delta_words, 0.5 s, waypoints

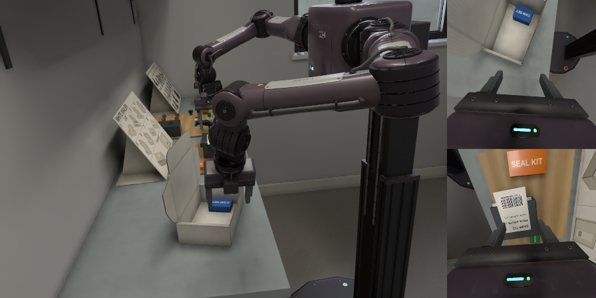R -92 477 1433, 0 100 -1, -100 0 2, 68. L -25 445 768, -8 91 40, 100 5 8, 80. Base. Camera 1476, -3 38 92, 100 8 0

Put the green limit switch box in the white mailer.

R left 41 away 115 ccw 2 L away 1 B500500500
